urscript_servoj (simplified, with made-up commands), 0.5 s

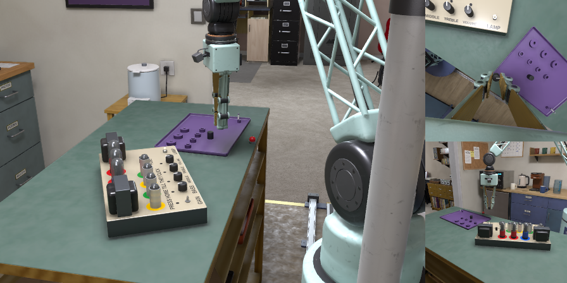R joints 38 31 108 0 40 -84, 597 -444 124, 1 -2 -100, 73 -69 2, 22. Torso joints 101. Base. Camera -98 750 595, 48 -80 -37, -86 -52 -1
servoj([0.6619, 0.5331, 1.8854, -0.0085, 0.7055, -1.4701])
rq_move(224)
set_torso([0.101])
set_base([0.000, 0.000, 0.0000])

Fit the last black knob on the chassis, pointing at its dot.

servoj([0.5742, 0.4380, 2.0576, -0.0022, 0.6447, -1.7611])
rq_move(254)
